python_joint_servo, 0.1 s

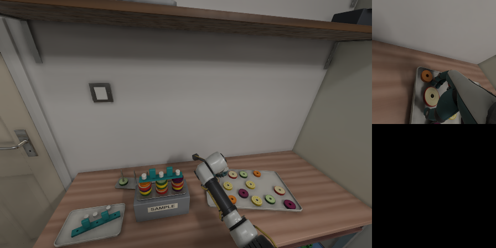R joints 24 29 89 -1 -88 54, 507 -495 21, -1 1 -100, 52 -86 -1, 57, tips 15 11 124, 24 83 125, 6 83 125, -10 40 66, -22 39 60. Torso joints 292. Base. Camera 110 -53 622, 76 -48 -44, -52 -86 4
arm.servo_j([0.417, 0.509, 1.555, -0.025, -1.533, 0.939])
arm.gripper.move(0.057)
arm.move_thumb(0.015, 0.011, 0.124)
arm.move_index(0.024, 0.083, 0.125)
arm.move_middle(0.006, 0.083, 0.125)
arm.move_ring(-0.010, 0.040, 0.066)
arm.move_little(-0.022, 0.039, 0.060)
torso.move(0.292)
base.move(0.000, 0.000, 0.000)

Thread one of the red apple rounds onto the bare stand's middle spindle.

arm.servo_j([0.414, 0.509, 1.553, -0.025, -1.529, 0.940])
arm.gripper.move(0.049)
arm.move_thumb(0.015, 0.016, 0.124)
arm.move_index(0.024, 0.078, 0.125)
arm.move_middle(0.006, 0.078, 0.125)
arm.move_little(-0.021, 0.039, 0.059)
